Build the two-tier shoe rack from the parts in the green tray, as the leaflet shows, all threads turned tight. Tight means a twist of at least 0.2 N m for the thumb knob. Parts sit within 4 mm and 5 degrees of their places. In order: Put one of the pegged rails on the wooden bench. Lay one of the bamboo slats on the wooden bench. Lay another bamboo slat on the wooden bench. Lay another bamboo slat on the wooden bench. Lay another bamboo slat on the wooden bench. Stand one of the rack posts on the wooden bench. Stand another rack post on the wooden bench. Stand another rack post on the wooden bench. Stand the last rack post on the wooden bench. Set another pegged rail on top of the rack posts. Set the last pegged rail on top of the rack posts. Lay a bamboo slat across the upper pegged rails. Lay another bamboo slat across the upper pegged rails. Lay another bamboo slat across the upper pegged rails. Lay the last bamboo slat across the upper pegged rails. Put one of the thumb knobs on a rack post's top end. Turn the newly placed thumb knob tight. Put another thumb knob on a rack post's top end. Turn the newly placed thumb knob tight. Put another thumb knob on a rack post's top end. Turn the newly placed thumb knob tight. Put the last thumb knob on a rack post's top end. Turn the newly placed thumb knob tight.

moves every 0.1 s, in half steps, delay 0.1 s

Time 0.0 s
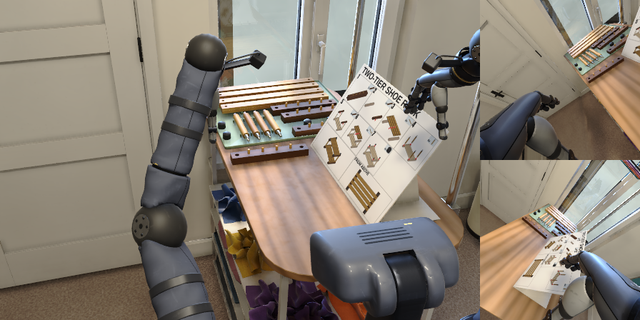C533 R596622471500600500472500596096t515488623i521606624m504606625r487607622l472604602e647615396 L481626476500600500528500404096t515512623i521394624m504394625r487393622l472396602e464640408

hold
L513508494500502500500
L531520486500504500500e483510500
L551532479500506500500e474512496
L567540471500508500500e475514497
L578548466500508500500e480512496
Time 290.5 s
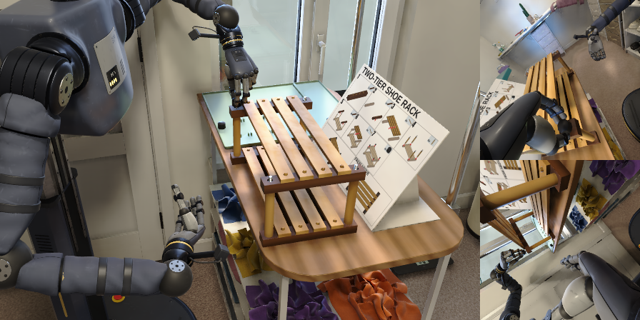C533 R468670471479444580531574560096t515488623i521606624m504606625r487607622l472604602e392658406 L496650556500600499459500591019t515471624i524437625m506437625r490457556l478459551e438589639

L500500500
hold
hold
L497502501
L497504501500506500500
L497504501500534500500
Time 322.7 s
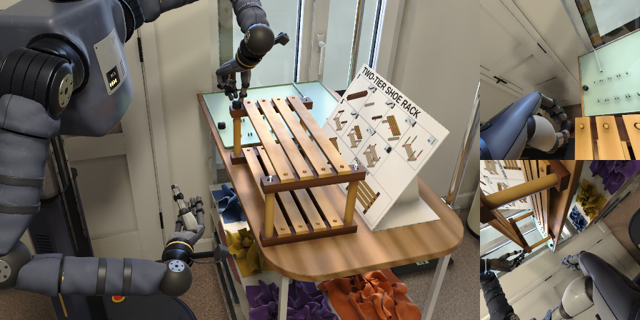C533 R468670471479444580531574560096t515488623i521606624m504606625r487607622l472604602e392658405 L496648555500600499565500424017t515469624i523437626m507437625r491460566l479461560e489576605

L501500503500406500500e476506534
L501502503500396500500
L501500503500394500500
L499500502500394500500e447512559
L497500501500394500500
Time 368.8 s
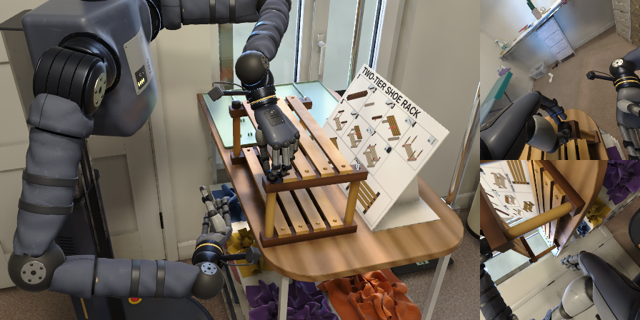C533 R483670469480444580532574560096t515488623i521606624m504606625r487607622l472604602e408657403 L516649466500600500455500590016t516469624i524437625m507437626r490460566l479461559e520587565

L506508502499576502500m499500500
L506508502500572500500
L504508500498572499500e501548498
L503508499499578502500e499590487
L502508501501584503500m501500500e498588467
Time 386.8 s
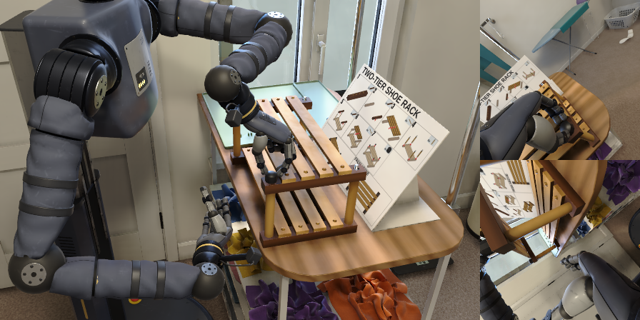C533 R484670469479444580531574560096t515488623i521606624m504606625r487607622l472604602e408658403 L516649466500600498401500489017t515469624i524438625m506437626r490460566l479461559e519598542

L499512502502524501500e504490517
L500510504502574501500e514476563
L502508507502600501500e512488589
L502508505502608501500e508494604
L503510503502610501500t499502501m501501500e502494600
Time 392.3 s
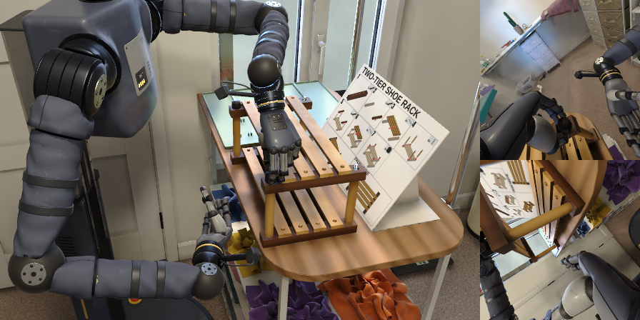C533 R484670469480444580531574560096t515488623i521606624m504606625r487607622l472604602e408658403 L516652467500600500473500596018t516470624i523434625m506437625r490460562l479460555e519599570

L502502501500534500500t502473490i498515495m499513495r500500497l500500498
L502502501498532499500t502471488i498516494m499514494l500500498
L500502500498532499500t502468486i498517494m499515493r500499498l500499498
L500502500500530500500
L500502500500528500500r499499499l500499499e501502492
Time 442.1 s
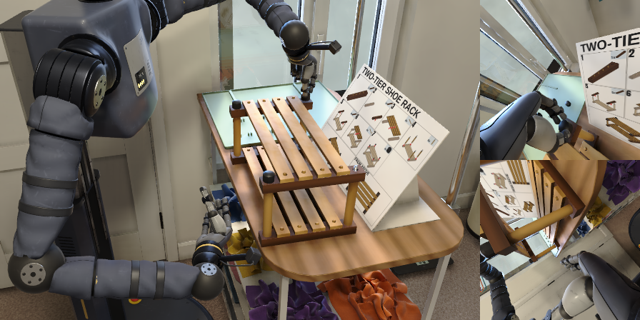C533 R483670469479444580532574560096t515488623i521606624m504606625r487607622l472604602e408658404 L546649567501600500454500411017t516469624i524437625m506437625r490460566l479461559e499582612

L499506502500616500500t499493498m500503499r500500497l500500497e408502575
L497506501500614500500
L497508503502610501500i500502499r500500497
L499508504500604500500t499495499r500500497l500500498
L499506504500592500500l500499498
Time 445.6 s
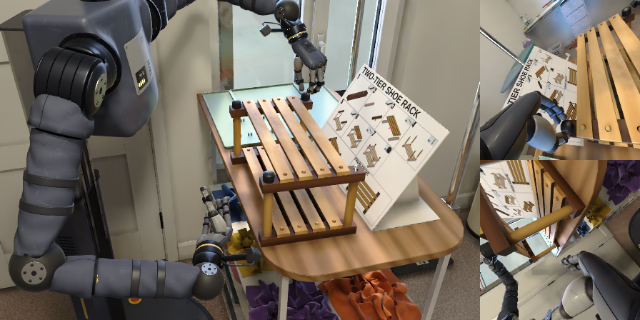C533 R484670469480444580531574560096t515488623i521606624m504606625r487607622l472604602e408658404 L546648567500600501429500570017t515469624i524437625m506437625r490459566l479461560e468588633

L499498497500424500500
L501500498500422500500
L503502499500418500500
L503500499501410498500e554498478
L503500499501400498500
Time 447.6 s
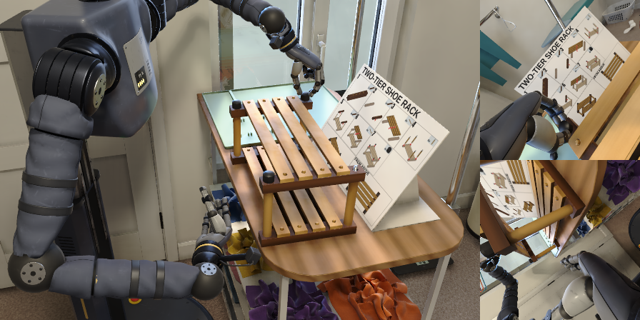C533 R483670469479444580532574560096t515488623i521606624m504606625r487607622l472604602e408658404 L546649567500600501402500522017t516470624i524437625m507437625r490459566l479461560e470589632

L500508504498574499500
L502508505499574502500t497499500
Re500502500 L503508503499574502500e516494493
L503508503499576502500
L503508503500580500500
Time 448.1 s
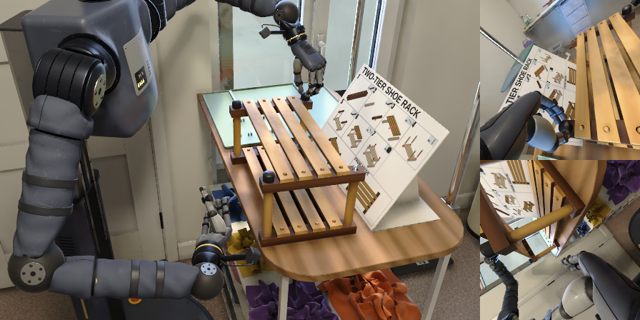C533 R483670469479444580532574560096t515488623i521606624m504606625r487607622l472604602e408658404 L546649567501600501438500579017t515469625i524437625m507437625r490459566l479461560e468588633

L503508503499586502500
L503508503499596502500m499500501e567502466
L504508501499608502500t497500499e580500454
L506506500499614502500e588506440
L506506500499616502500
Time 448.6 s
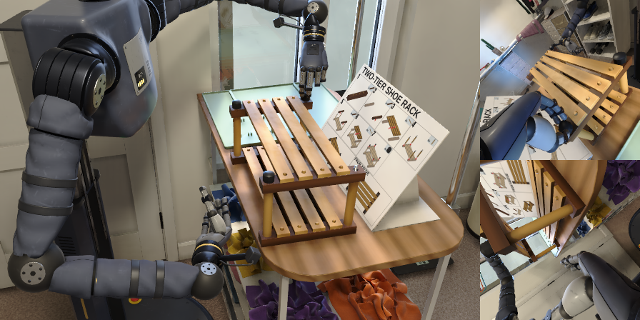C533 R483670469479444580532574560096t515488623i521606624m504606625r487607622l472604602e408658404 L546649567501600501521499598017t515469624i524437625m506437626r490459566l479461560e483589626

L504506500499616502500e582502429
L502504501499612502500t499499500m501500500
L502496501500574500500
L502490501500530500500i499502500
L501490503t500499500
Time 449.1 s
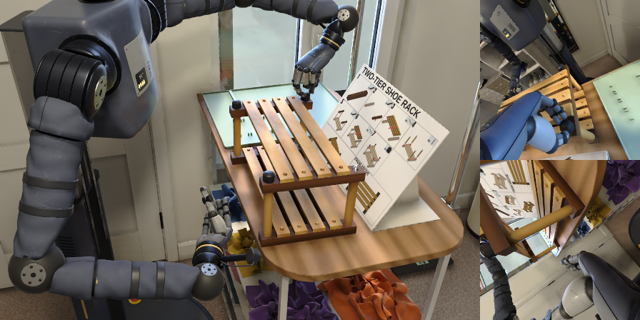C533 R484670469480444580531574560096t515488623i521606624m504606625r487607622l472604602e408658404 L546649567501600500587499548017t513469624i524436625m506437626r490459566l479461560e501589610

Lt502500501
Li500499500
Lt501500500i500499500
hold
hold
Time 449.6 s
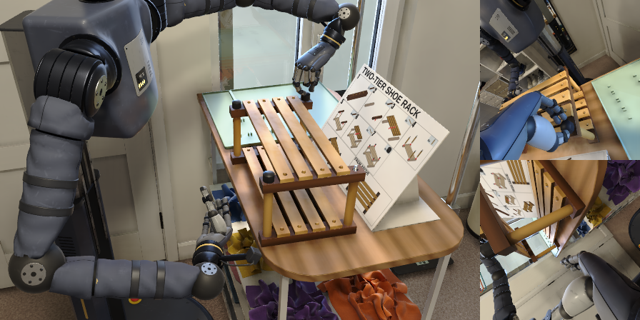C533 R484670469480444580531574560096t515488623i521606624m504606625r487607622l472604602e408658404 L546648567501600500588499547016t515469625i523437626m507437626r490459566l479461560e501589610

L499500502500454500500e476496527
L497500501500410500500
L497500503500392500500
L497500503498390499500e422498568
L497498501498388499500
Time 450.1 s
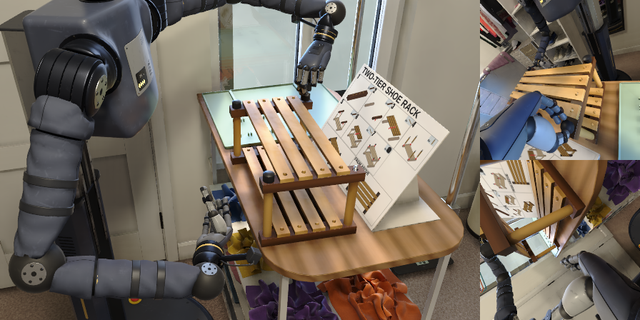C533 R484670469479444580531574560096t515488623i521606624m504606625r487607622l472604602e408658404 L546648568500600501544499590017t515469624i523437626m507437626r490459566l479461560e493589618

L498500499498390499500
L498500499498398499500
L498500499499406497500
L498500499499414497500
L498500499499420497500e462494515
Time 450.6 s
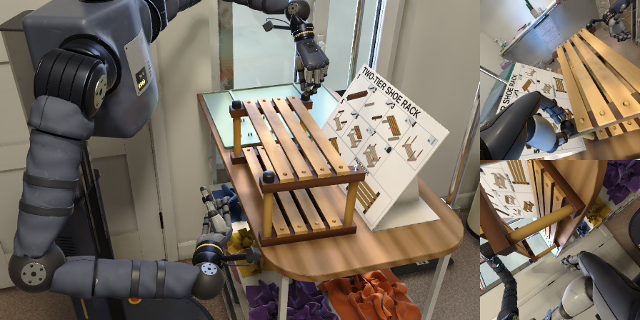C533 R484670469479444580531574560096t515488623i521606624m504606625r487607622l472604602e408658404 L546648568500600501453499588016t515469624i523437626m507437626r490459566l479461560e473588631

L498500499498426499500
L499500497498428499500m499500499
L501502498500426500500
L500500500500426500500
L501500498501420498500
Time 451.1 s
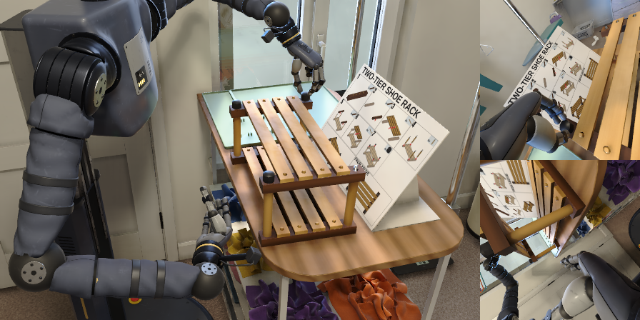C533 R484670469479444580531574560096t515488623i521606624m504606625r487607622l472604602e408658404 L545648567500600500408500539016t515469624i523437626m506437625r490459566l479461560e467588634

L503500499501410498500m501500500
L503500499500400500500
L503500499500394500500
L503500497500392500500
L501500496502390501500
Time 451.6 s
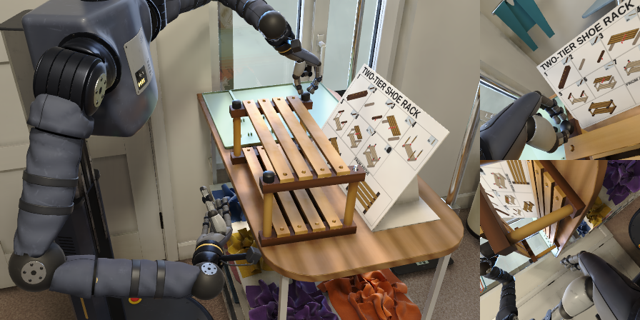C533 R484670469480444580531574560096t515488623i521606624m504606625r487607622l472604602e408658404 L546648567501600499412500453016t515469624i523437626m507437625r490459566l479461560e480589627

L499504497502406501500e579504436
L498510499502448501500
L499512502501502503500m500500501e501512498
L497510503501558503500e457510537
L497508503501598503500e425498561
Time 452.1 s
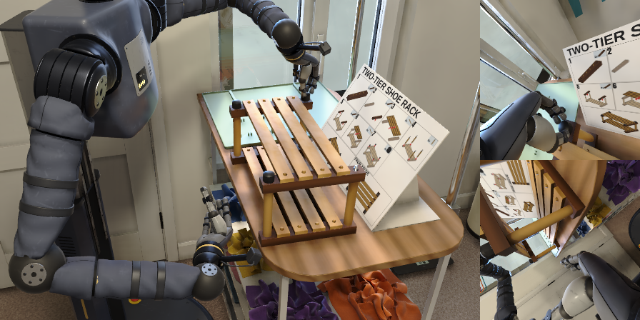C533 R484670469480444580531574560096t515488623i521606624m504606625r487607622l472604602e408658404 L546649567501600500439501421017t515469624i523437626m507437625r490459566l479461560e494591617

L497508503501614503500e408490565
L499508504501612503500
L499508502499604502500m499500501
L499508502500598500500
L499508504498588499500t498501501
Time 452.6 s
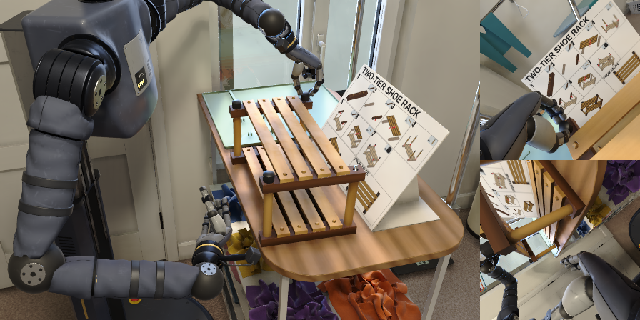C533 R483670469479444580532574560096t515488623i521606624m504606625r487607622l472604602e408658404 L546649567500600501400500505016t516469624i523437626m506438625r490459566l479461560e473590631

L500508504498580499500
L500508504499576502500t498501500m501499500
L500508504499574502500
L503508503498574499500
L503508503498576499500
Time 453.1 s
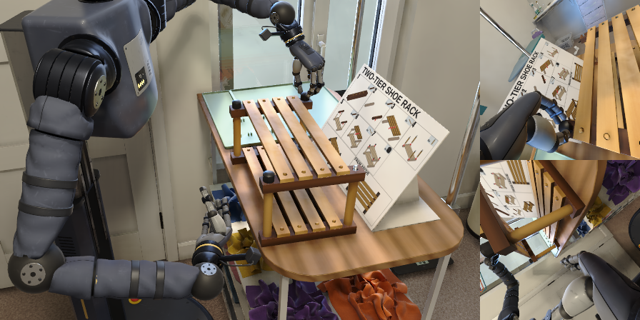C533 R483670469480444580532574560096t515488623i521606624m504606625r487607622l472604602e408658404 L545649567500600501428500570017t516469624i523437626m506437625r490459566l479461560e467590633

L501508503500582500500e538502485
L503508503499590502500t497501500e552498477
L504508501499596502500m500500501
L504506501500606500500
L504506500500614500500
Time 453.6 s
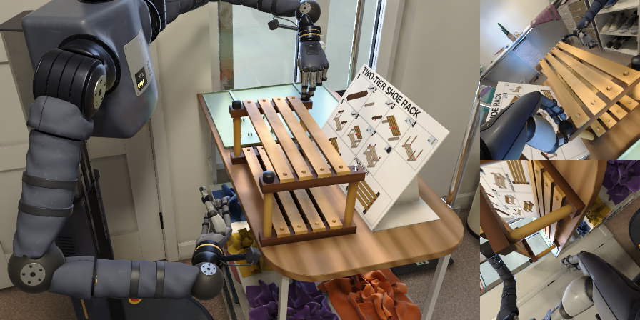C533 R483670469480444580532574560096t515488623i521606624m504606625r487607622l472604602e408658404 L546649568501600501501499600018t515470624i523437626m506437625r490459566l479461560e478590628

L504506500499616502500t498500500
L503506499499616502500t499499500i501501500e584496428
L503506499502616501500
L502502501502602501500t499498500i500502499m500499501
L502494501499560502500t499498500e528492466
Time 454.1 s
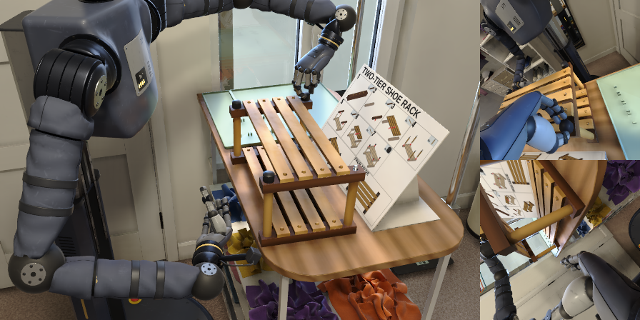C533 R483670469480444580531574560096t515488623i521606624m504606625r487607622l472604602e408658404 L546649567501600501587499549019t514471625i524436626m506437625r490459566l479461560e499591612

L502488501t500497500i499503499
hold
Lt501500500i500500501m500501499
Lt501501500
L501498498i500499500
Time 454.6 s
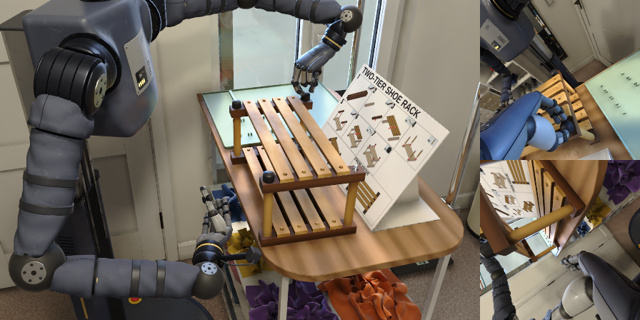C533 R484670469479444580531574560096t515488623i521606624m504606625r487607622l472604602e408658404 L546648567501600500594500534016t514468625i524438625m506437626r490459566l479461560e503590607

hold
L500500500500498500500
L499500502500466500500
L499500502500420500500
L497500503500392500500e438500566
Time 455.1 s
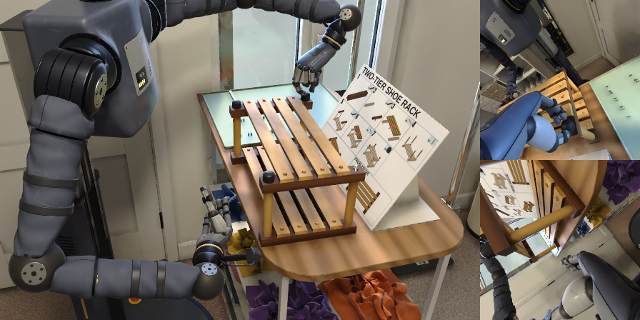C533 R484670469480444580531574560096t515488623i521606624m504606625r487607622l472604602e408658404 L547648567501600500586499550016t515469625i524437625m506437625r490459566l479461560e502590609

L497500503500382500500
L497500501499382497500
L497500501499382497500
L498500499498388499500e414490554
L498500499498398499500
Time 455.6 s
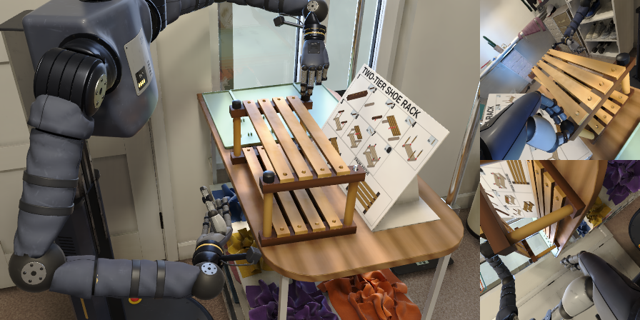C533 R484670469479444580531574560096t515488623i521606624m504606625r487607622l472604602e408658404 L546648568500600502497498600017t515469625i524437625m506437625r490459566l479461560e482590626

L498500499499408497500
L498500499499416497500
L500500500499424497500
L501498498498426499500
L499500497498426499500
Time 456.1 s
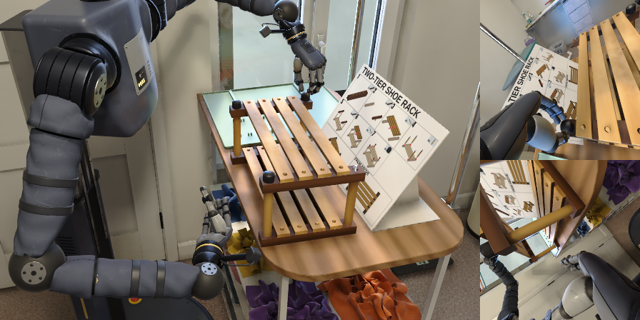C533 R484670469479444580531574560096t515488623i521606624m504606625r487607622l472604602e408658404 L546648568500600501427500568017t515469625i524437625m506437625r490459566l479461560e468588633

L499500497500426500500
L500500500500426500500
L503500499500418500500
L503500499500408500500
L501500498501400498500e577498464
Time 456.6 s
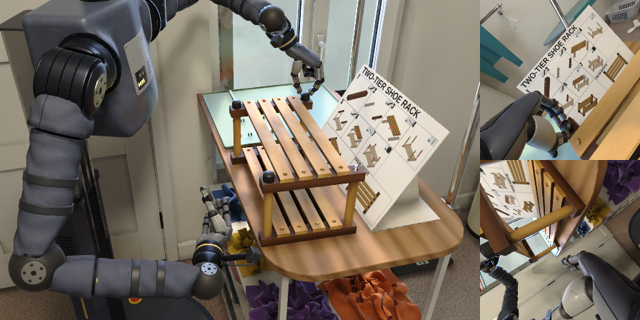C533 R484670469479444580532574560096t515488623i521606624m504606625r487607622l472604602e408658404 L545648567500600500400500503017t515469625i524437625m506437625r490459566l479461560e470589632

L501500498501392498500
L503500499502384501500
L501502498501382503500e598508427
L501504498502404501500
L501510498502450501500
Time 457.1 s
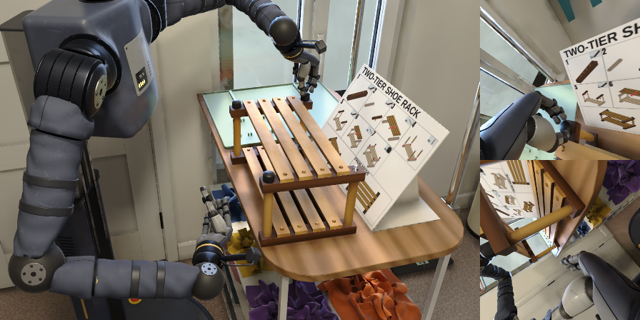C533 R484670469480444580531574560096t515488623i521606624m504606625r487607622l472604602e408658404 L546648567501600499445500417017t515469625i524437625m506437625r490459566l479461560e492590619

L498512499501506503500
L497510503501564503500
L497510503501600503500
L497508503501614503500
L497508503501614503500
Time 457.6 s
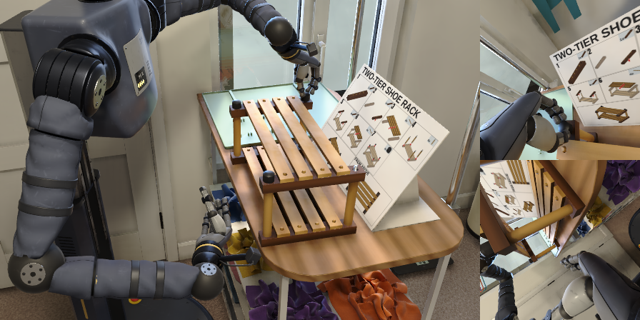C533 R483670469479444580532574560096t515488623i521606624m504606625r487607622l472604602e408658404 L546649567501600500418501443017t516469625i524437625m506437625r490459566l479461560e489591621

L497508503499608502500
L499508502499602502500
L499508504500590500500
L500508504498580499500
L501508503497576501500t498499499m501499501
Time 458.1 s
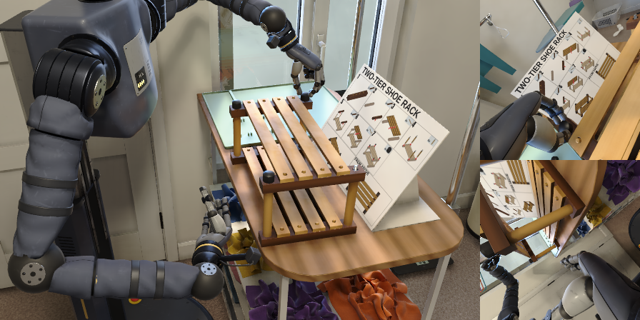C533 R483670469479444580532574560096t515488623i521606624m504606625r487607622l472604602e408658404 L546649567500600501405500530017t516469625i524437625m506437625r490459566l479461560e469590633

L501508503497576501500
L500508504500576500500
L500508504500576500500t497499500e522498494
L501508503499580502500e536496486
L503508503499584502500e547500480
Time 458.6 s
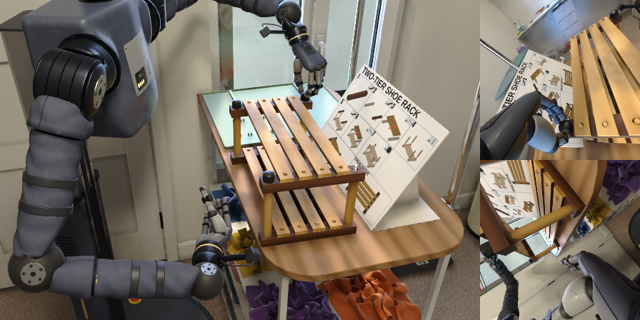C533 R483670469479444580532574560096t515488623i521606624m504606625r487607622l472604602e408658404 L545649567501600501446499584017t516469624i524437625m507437625r490459566l479461560e469590633

L504508501500592500500m499499502e561502470
L504508501500604500500e574506458
L504508501499612502500e586508446
L504508501499616502500e587506438
L504506500499616502500e584502430
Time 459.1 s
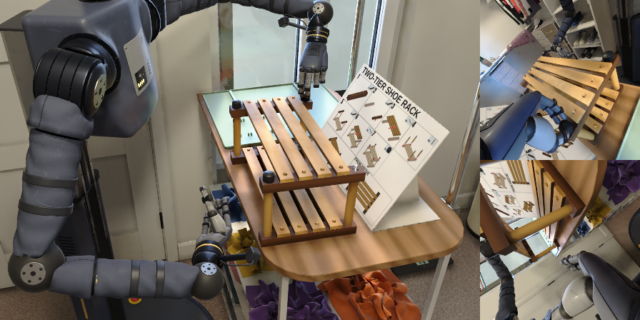C533 R483670469480444580532574560096t515488623i521606624m504606625r487607622l472604602e408658404 L546649568501600501534499594017t514469624i524437625m506437626r490459566l479461560e486590624

L503506499501616503500
L503504499501598503500m501500500
L502494501500556500500
L502490501i500501500
L499492502t500499500
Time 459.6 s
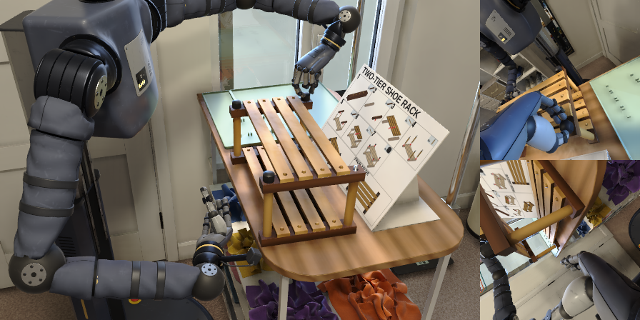C533 R484670469480444580531574560096t515488623i521606624m504606625r487607622l472604602e408658404 L546649567501600500590499543017t513469624i524437625m507436626r490459566l479461560e502590609

Lt501500500m500501499
Lt502501500
hold
hold
L500500500500456500500
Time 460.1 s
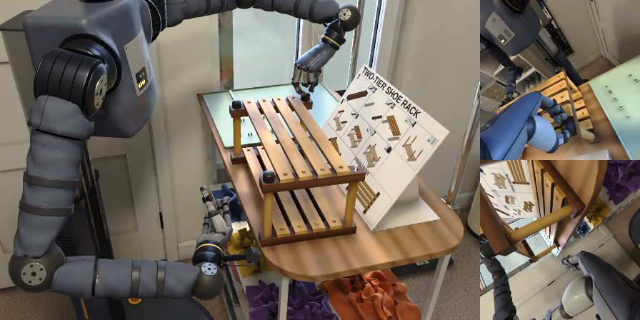C533 R484670469480444580531574560096t515488623i521606624m504606625r487607622l472604602e408658404 L546648567501600500590499543017t515469624i524438625m507437625r490459566l479461560e502590609

L499500502500410500500e454498551
L499500504500392500500
L497498503498390499500
L497500501498388499500
L498500499498390499500e414490559
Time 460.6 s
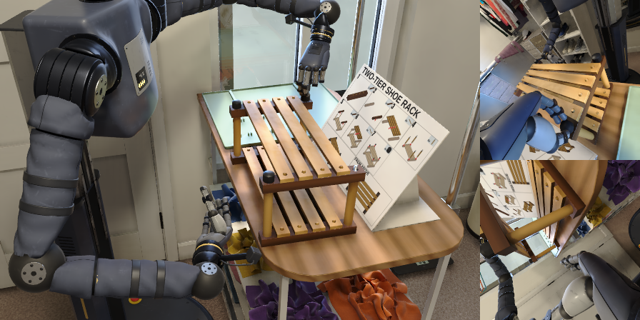C533 R484670469479444580531574560096t515488623i521606624m504606625r487607622l472604602e408658404 L546648568500600501530499595017t515469624i524438625m507437625r490459566l479461560e489590621

L498500499499396497500m499501500
L500500500499400497500
L498500499499408497500
L498500499499420497500
L499500497498426499500
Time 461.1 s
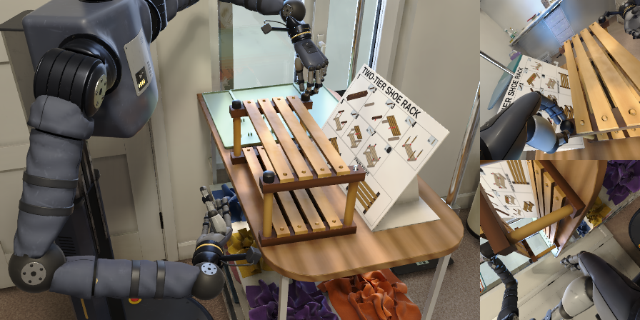C533 R484670469479444580531574560096t515488623i521606624m504606625r487607622l472604602e408658404 L546648568500600501443499582017t515469624i524438625m506437626r490459566l479461560e471589632

L499500497498426499500
L499498497500426500500m501500499
L500498500500426500500
L503500499501420498500
L503500499501412498500
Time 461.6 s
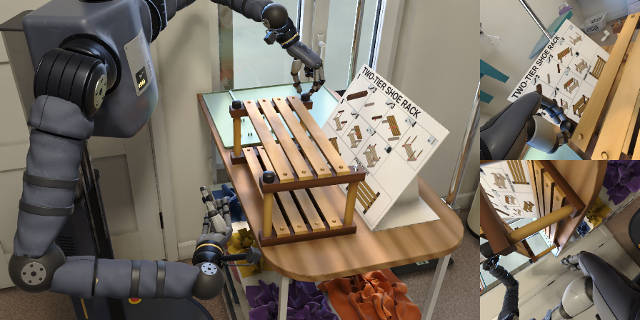C533 R484670469479444580531574560096t515488623i521606624m504606625r487607622l472604602e408658404 L545648568500600500404499527017t515469624i524438625m507437625r490459566l479461560e467589633

L501500498501404498500
L501500498500396500500
L501500498500390500500
L503500499500388500500
L501506498502410501500
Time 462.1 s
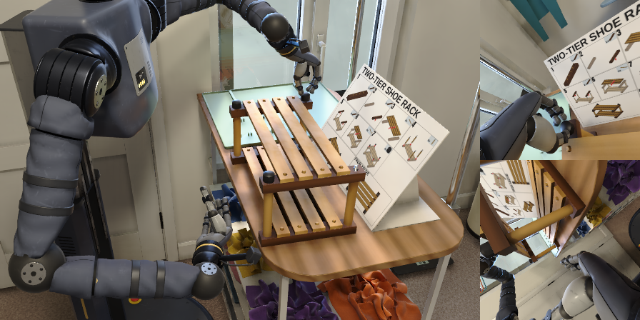C533 R484670469480444580531574560096t515488623i521606624m504606625r487607622l472604602e408658404 L546648567501600499421500439017t515469624i524438625m507437625r490459566l479461560e484591625

L501512498504454501500
L498512499501506503500
L497508501499560502500m499500501
L497508503501594503500
L497508503501608503500
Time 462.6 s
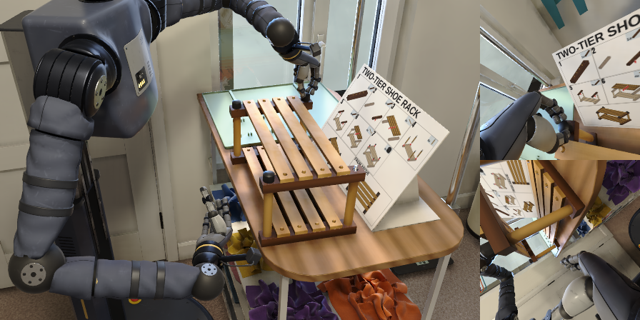C533 R483670469479444580531574560096t515488623i521606624m504606625r487607622l472604602e408658404 L546649567501600500422501437017t516469624i524438625m506437625r490459566l479461560e490593621

L497508503499608502500t498500501
L499508504500604500500
L499508504500598500500m501500501
L499508504499588502500t497500500
L500508504499580502500
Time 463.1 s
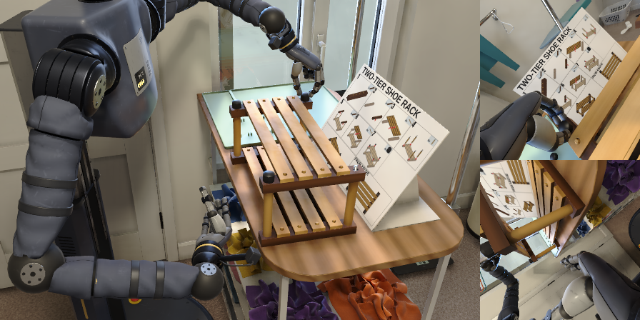C533 R483670469479444580532574560096t515488623i521606624m504606625r487607622l472604602e408658404 L545649567500600501403500525016t516469625i524438625m506437625r490459566l479461560e470591632

L500508504498576499500
L501508503498574499500
L503508503498574499500e519496495
L503504503498562499500t497499499
L503494503500532500500
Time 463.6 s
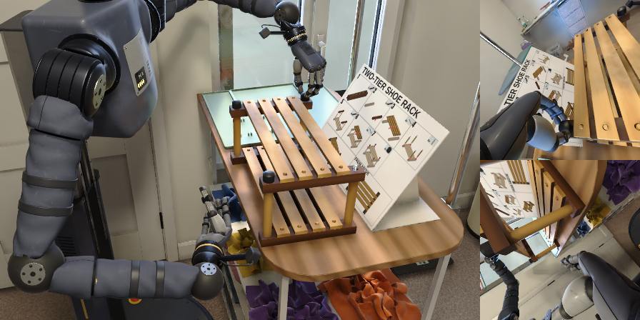C533 R483670469479444580532574560096t515488623i521606624m504606625r487607622l472604602e408658404 L546649567501600501440500580017t516469625i524438625m507437626r490459566l479461560e468590633

L501492503499510502500
L500492500
Lt501500500
Lt502501500m500500499
hold
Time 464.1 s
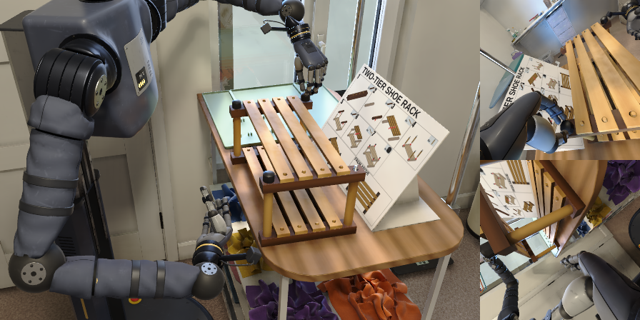C533 R484670469479444580531574560096t515488623i521606624m504606625r487607622l472604602e408658404 L546648568500600500447500585016t513469624i524438625m507437626r490459566l479461560e470590632

L502500501500486500500
L502502501500456500500
L499502502501434498500
L498500499501426498500
L499498497500426500500
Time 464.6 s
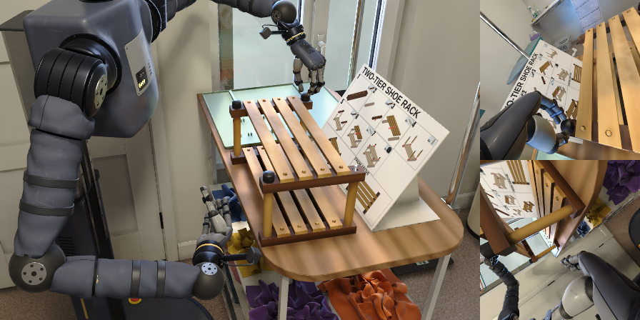C533 R484670469480444580531574560096t515488623i521606624m504606625r487607622l472604602e408658404 L546648568500600501422500562017t515469624i524438625m507437625r490459566l479461560e467590633

L501500498500424500500
L503500499500416500500
L503500499499408497500
L501500498501402498500
L501500498500398500500
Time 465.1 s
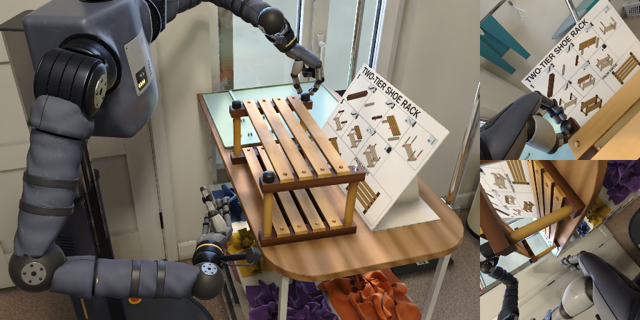C533 R484670469480444580531574560096t515488623i521606624m504606625r487607622l472604602e408658404 L546648568501600500400501490017t515469624i524438625m507437625r490459566l479461560e472591632

L501500498500396500500
L503502499502394501500e592508435
L501506498502420501500
L501510498502464501500
L497512501501518503500
